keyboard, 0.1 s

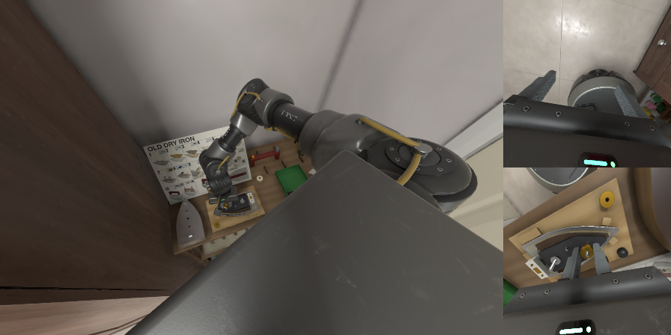R -113 742 317, 0 100 0, -99 0 -14, 24. L -277 1039 -444, 0 100 0, -32 0 95, 110. Base. Head -40 55. Camera 1609, 0 82 57, 100 0 0

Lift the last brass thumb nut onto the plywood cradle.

R> r8 x6
